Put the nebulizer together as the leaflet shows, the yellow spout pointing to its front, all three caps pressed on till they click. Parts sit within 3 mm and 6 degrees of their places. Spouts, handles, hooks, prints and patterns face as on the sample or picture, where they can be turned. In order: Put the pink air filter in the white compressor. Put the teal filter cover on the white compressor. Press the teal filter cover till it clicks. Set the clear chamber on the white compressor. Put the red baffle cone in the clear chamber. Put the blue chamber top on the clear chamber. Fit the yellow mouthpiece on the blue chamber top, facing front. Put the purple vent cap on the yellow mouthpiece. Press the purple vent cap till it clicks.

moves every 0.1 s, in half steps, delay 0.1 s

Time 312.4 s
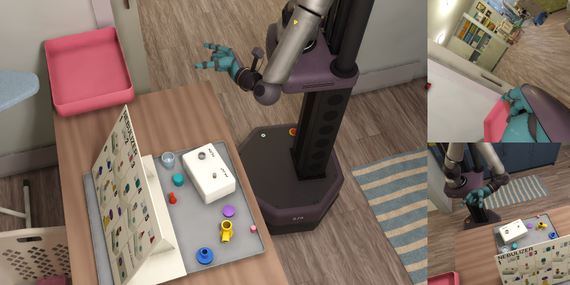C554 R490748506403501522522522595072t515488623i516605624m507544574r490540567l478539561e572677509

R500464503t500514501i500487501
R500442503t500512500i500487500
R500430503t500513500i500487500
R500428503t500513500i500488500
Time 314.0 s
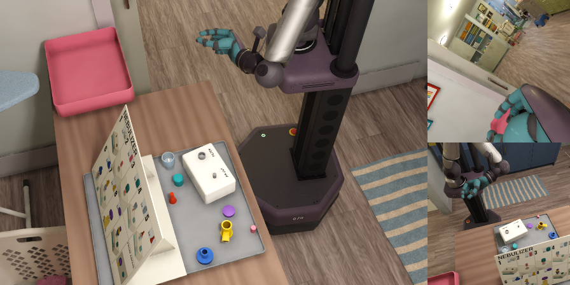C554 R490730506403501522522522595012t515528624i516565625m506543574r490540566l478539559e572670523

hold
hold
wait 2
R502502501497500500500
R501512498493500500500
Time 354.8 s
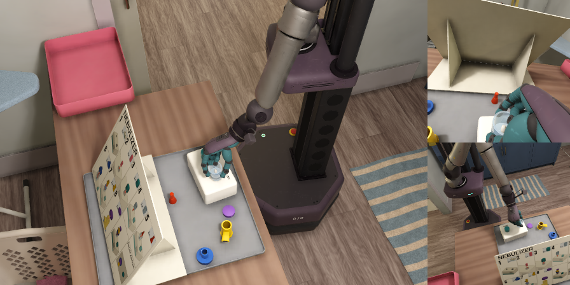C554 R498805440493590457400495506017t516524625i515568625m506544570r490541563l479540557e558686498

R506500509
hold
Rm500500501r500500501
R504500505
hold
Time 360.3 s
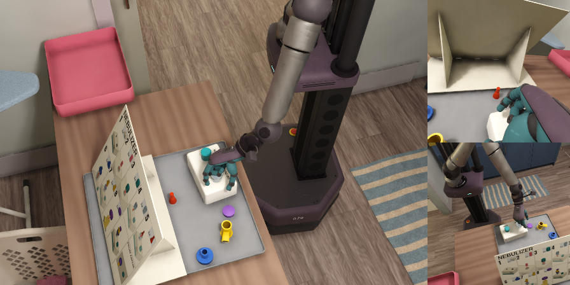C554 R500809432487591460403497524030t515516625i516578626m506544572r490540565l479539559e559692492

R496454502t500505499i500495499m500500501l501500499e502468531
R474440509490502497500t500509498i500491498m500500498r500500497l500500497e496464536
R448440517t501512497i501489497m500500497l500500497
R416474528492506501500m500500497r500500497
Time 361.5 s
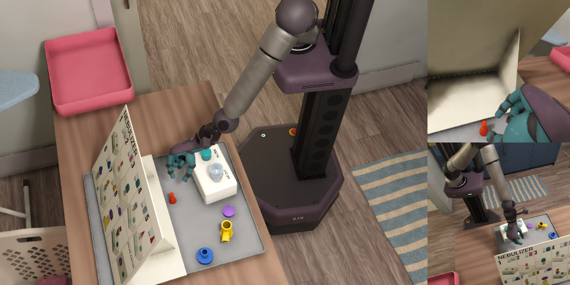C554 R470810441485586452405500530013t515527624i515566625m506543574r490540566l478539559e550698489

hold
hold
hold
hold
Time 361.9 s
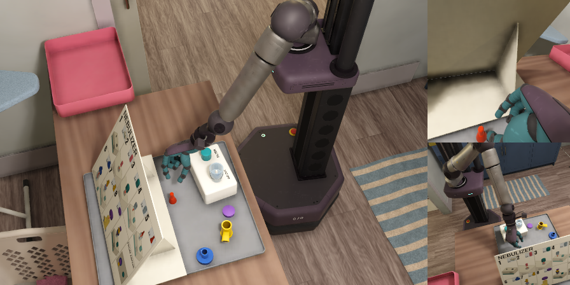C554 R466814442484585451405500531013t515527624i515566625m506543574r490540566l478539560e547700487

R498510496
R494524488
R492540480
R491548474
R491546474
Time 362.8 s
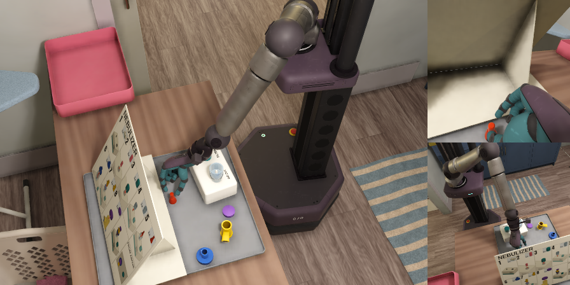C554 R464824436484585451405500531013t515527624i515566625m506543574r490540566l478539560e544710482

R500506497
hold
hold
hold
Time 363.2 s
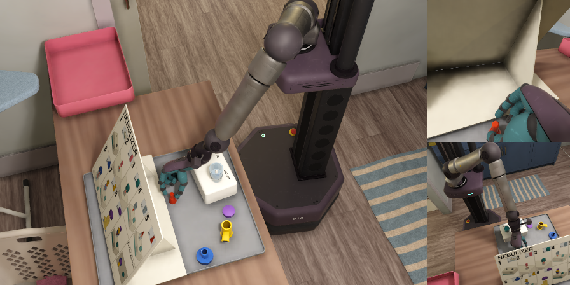C554 R463826435484585451405500531013t515527624i515566625m506543574r490540566l478539560e543712481

Rt500505500i500497500
hold
Ri500496500
Rt500504500i500496500
Rt500504500
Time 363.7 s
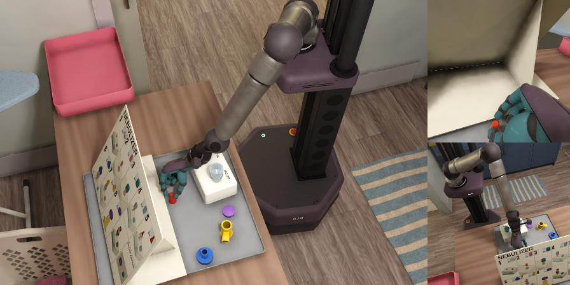C554 R464826435484585451405500531007t515532624i515563625m506543574r490540566l478539560e543712481

Ri501496500
Rt500504500i501496500
Rt500504500
Rt500502499i500498499
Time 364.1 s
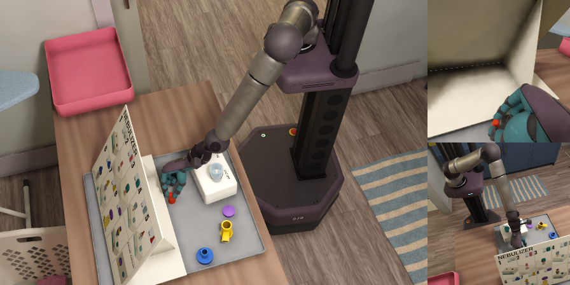C554 R463826435484585451405500531002t515535625i516560626m506543574r490540566l478539560e543712481

Rt500506498i500494498m500500498r500500498l501500498
Rt501508497i501492497m500500497r500500497
Rl501501497
Rm500500497r500500497
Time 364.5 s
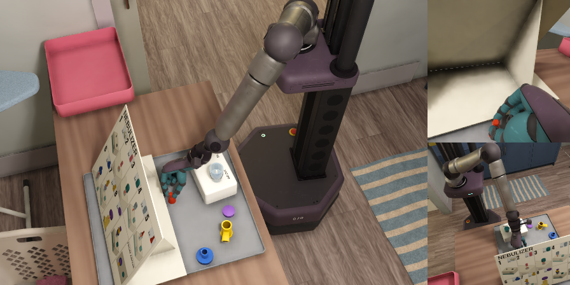C554 R464826435484585451405500531000t515536624i516559625m507544572r490540564l479539558e543712481

Rm500500497r500500497l501500498
Rm500500497l500500498
Rm500500497r500500497l500500498
hold
Rm500500497r500501497l500501498
R502496504
R502482504m500500497r500501498l500501498
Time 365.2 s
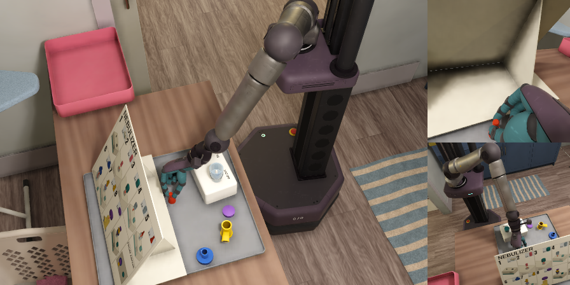C554 R464826435484585451405500531000t516536624i516559625m507544566r490540559l478540553e543712481

R504466508
R514446522
R526434543500502500500m500501498r500501499l500501499e529438531
R540424564e538422542
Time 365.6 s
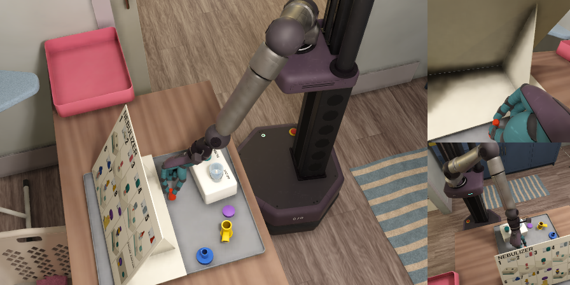C554 R464822436484585451405500531000t516536624i516559625m507544564r490541557l478541552e544709483

R551418576500504500500
R563416577500504500500r499501499
R575416571500504500500
R588420559500504500500
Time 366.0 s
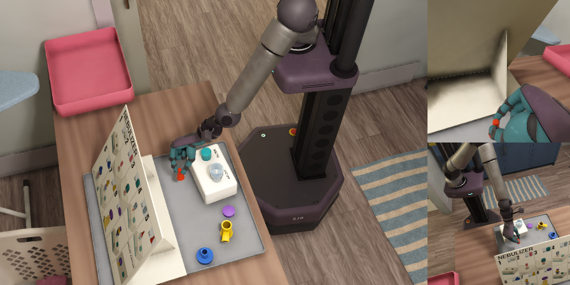C554 R472808448482585451406500533001t516536624i516559625m507545563r490542556l478542551e551695491

R599424544500504500500
R605432526500504500500
R603440510500504500500
R596454497
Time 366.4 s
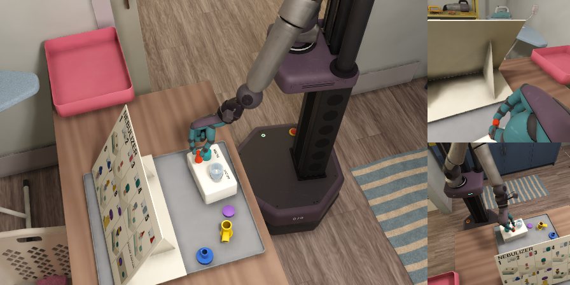C554 R488796454481585451407500536001t516536624i516559625m507545563r490542556l478542551e561682503

R580464491
R561476490502502501500
R543482492
R525490496
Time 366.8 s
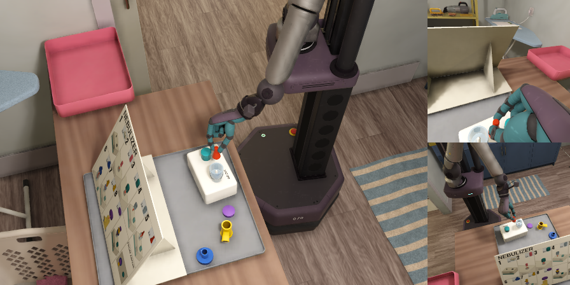C554 R500790453480585452407499537001t516536624i516559625m507545563r490542556l478542551e566676511

hold
hold
hold
R495502489500500497500e504506488
R491504479e500512480
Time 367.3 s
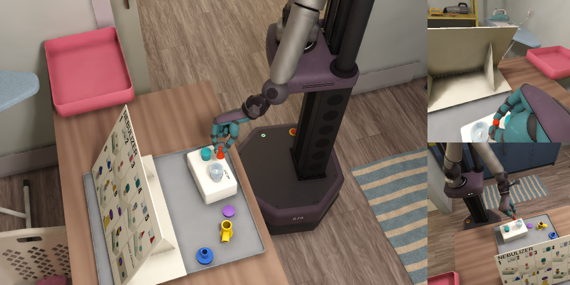C554 R503789452480585452407499537001t516536624i516559625m507545563r490542556l478542551e567675512

R486508465
R485512459501500498500
R486516465
R492520477
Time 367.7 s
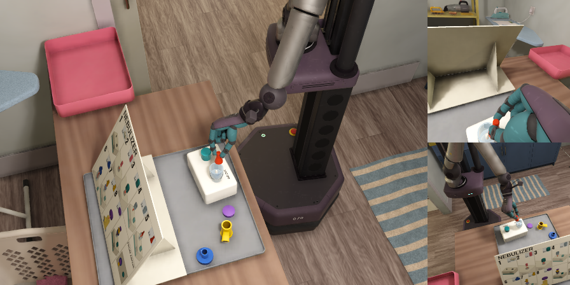C554 R501790448481586452407500537001t516536624i516559625m507545563r490542556l478542551e566677509

R495520489
R500518497
R499520502
R500524503
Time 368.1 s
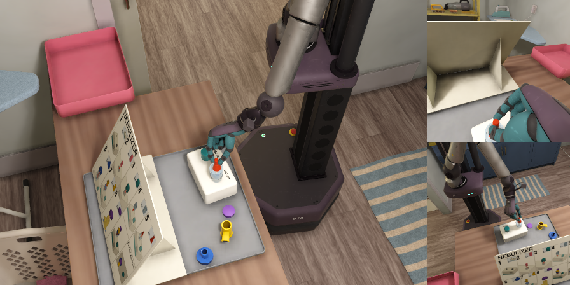C554 R500794444481586452407500537001t516536624i516559625m507545563r490542556l478542551e565680505

R500530503
R502532501
R502530501
R502526501
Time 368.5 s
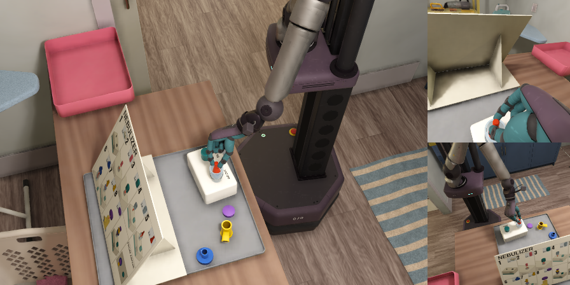C554 R499798444481586452407500537001t516536624i516559625m507545563r490542556l478542551e566683501

hold
R500508503
hold
hold
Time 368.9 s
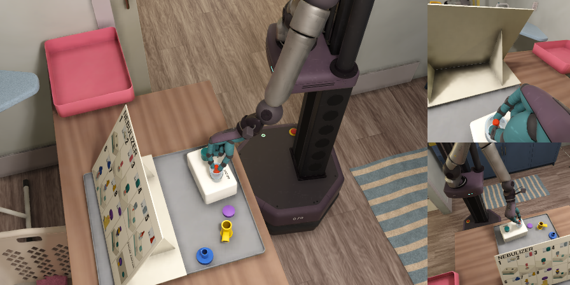C554 R499802444481586452407500537001t516536624i516559625m507545563r490542556l478542551e566685498

hold
R502500501t501506498i501495498
Rt500502500i500498500
Rt500499500i500501500
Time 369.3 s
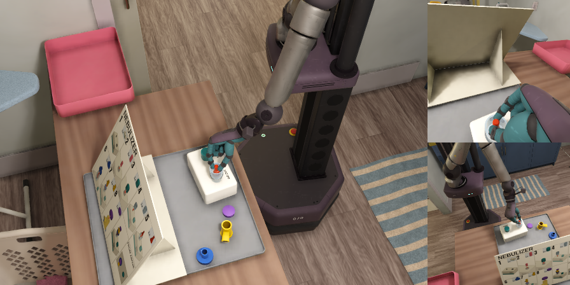C554 R499802444481586452407500537001t516536624i516559625m507545563r490542556l478542551e566685498

R502496501t500497500i500503500
R501480498t500495500i500505500
R498466489t500485500i499513500m500499505r500500503l500498503
R493466458i499510500m500499504r500499504l500499503
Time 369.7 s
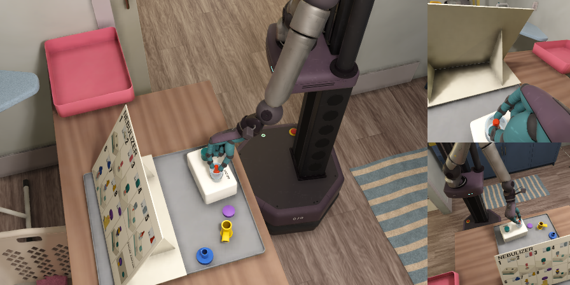C554 R500802444481586452407500537005t515534624i516562625m507545563r490542556l478542551e566685499

R489480423497496500500t499491500m500498508r500498507l500499504e481516482
R484504392t500498500m500499507r500500504l501497504e477542454
R482522374497494500500m499500506r500500504l501498504e473562439
R480538370497494500500m499501504r500500502e467576429
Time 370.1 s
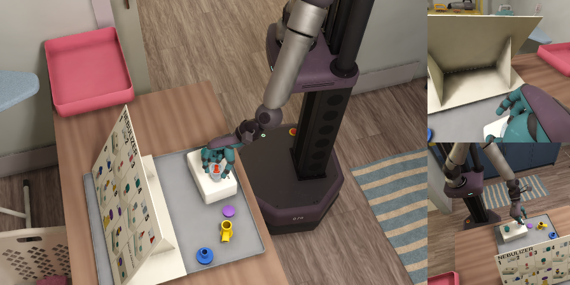C554 R498798434482585451407500536021t515521624i515572625m507543570r490541562l478540556e563686498

R480548370497494500500r500500502l501500502e464588427
R481556376497494500500r500500502
R484562382497494500500
R485560401r500499501
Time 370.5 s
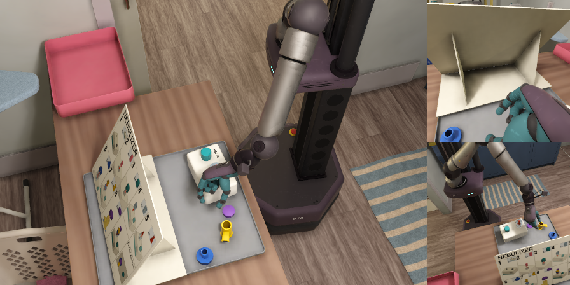C554 R495805412483585450406501533021t515522624i515572625m506543574r490541565l479539559e557699486

R490554419497496500500
R492542443
R496530460497496500500
R495516479
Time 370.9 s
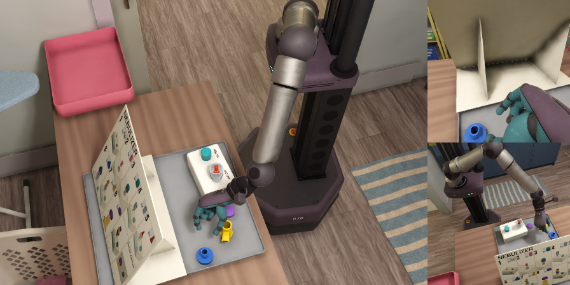C554 R493815397484585449405501531021t515522624i515572625m506543574r490540566l479539559e552713479

R499506492499498502500
hold
hold
hold
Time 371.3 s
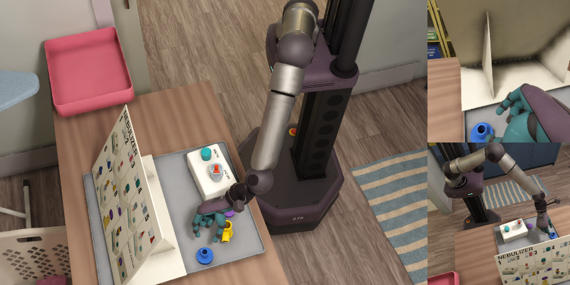C554 R492817394484584449405501530021t515522624i515572625m506543574r490540566l479539559e551716477

R501510496
R498524489
R497540480
R495548477e498560479
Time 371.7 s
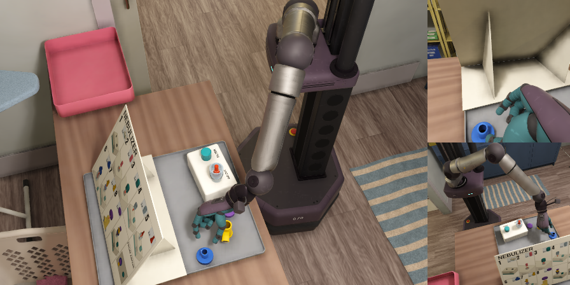C554 R492818393484584449405500530021t515522624i515572625m506543574r490540566l479539559e551718476

R493546475e497562480
R494540478499500502500e496558482
R496530482
R497522488
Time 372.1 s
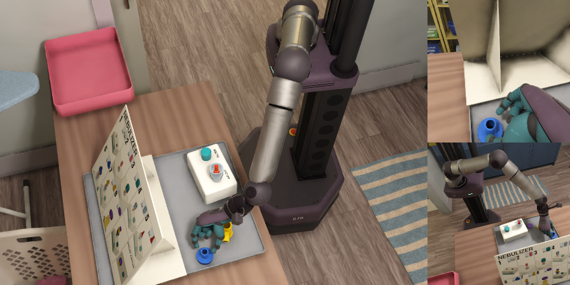C554 R491826389484584449405500530021t515522624i515572625m506543574r490540566l479539559e550727473

R499514492
R500506497
hold
hold
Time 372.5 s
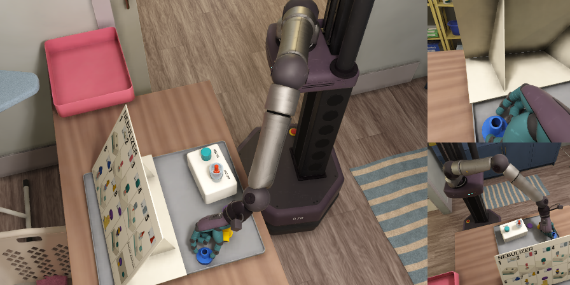C554 R490829387484584448405500530021t515522624i515572625m506543574r490540566l479539559e549731472

hold
Rt500505500i500496500
hold
Ri500496500
Rt500504500i500496500
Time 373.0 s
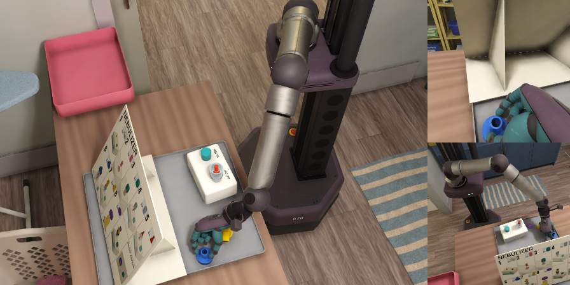C554 R490829387484584448405500530016t515526624i515570625m506543574r490540566l479539559e549731472

Rt500503500i500496500
Rt500504500i500496500
Rt500504500i500496500
Ri500496500
Rt499500500i500499500
Rt500504499i500495499m500500499l500501500
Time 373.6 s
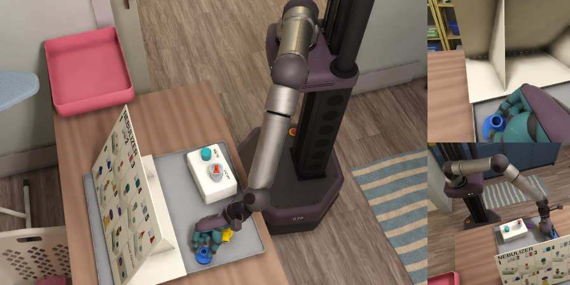C554 R490829387484584448405500530009t516530625i516565626m506543574r490540566l479539559e549731472

Rt500509497i501491497m500500497r500500497l500501498
Rt501511497i501489497l501500497
Rm500500497r500500497l501500497
Rt501511497i501489497m500500497r500500497l501501498
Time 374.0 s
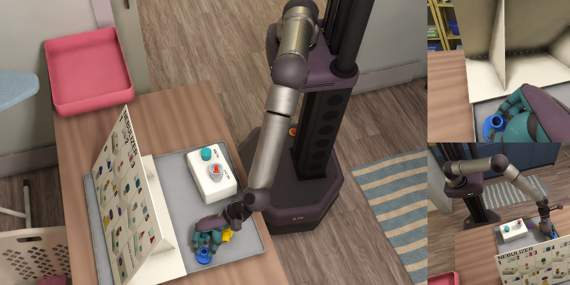C554 R490829387484584448405500530008t515531624i515564625m506544572r490540564l479539557e549731472

Rm500500497l500500498
Rt501512497m500500497r500500497l500500498
hold
Rm500500497r500501497l500501498
R503494502
R502482504m500500497r500501498l500501498
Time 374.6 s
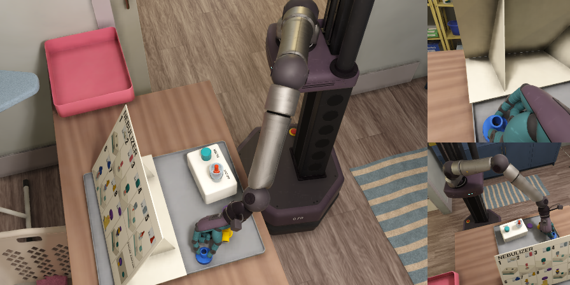C554 R490829387484584448405500530007t515531624i515563625m506544567r490540559l479540554e549731472

R500464507
R495444528t501511497m500501498r500501498l500501499
R486432554
R482424580e512400535
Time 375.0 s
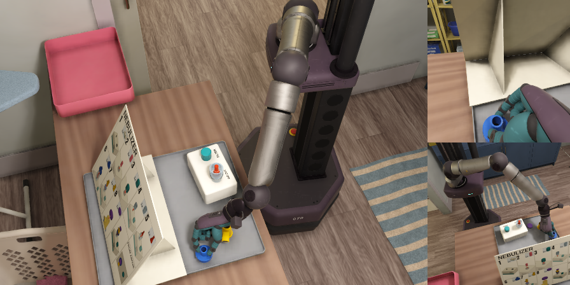C554 R490825388484584448405500530008t515531624i515564625m506544564r490541557l478541552e549727474

R479422598e516394543
R481420609m500500499r500501499l500501499e521394550
R486422616e524396556
R496424618e528400560
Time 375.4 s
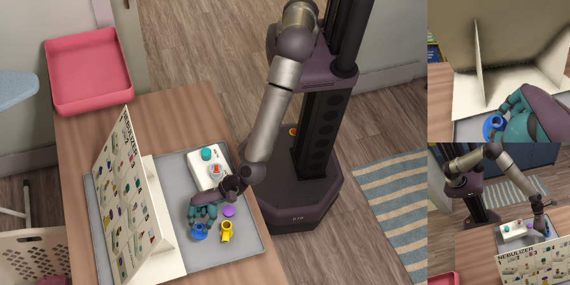C554 R487815400484584448405500530008t515531624i515564625m506545564r490542556l478541551e551710480

R507428621e535406565
R516432622e538410567
R520434623e540416571
R523434622e540420575
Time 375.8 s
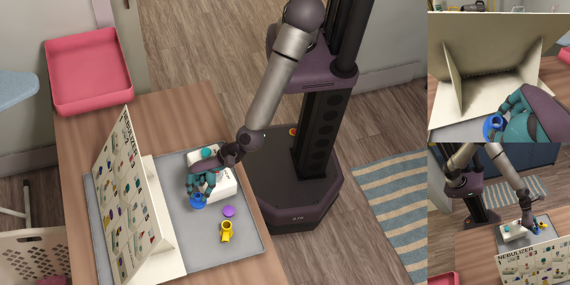C554 R486802418484584448405500530008t515531624i515564625m506545563r490543556l478542551e557694490

R526438622e538424581
R536446617e536432583
R546456607e535440582
R559472586e534454569
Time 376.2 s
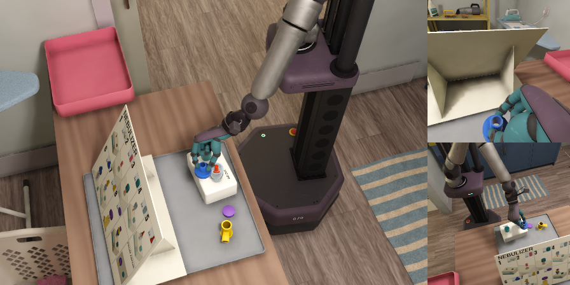C554 R490791440484584448405500530008t515531624i515564625m506545563r490543556l478542551e563681503

R561486566500498500500
R553498543
R539502528
R524502515
